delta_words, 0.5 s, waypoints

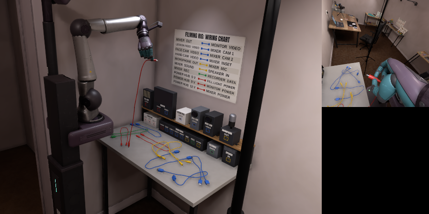R -33 262 1435, 28 96 2, 4 1 -100, 0, tips 18 36 107, 19 55 109, 7 45 63, -10 42 56, -21 38 54. Base. Camera 858, 2 34 94, 100 -5 0

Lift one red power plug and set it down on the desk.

R left 66 down 141 away 98 cw 5 tipright 2t504528477i507473476m500500500r500500500l501500500 B500500500
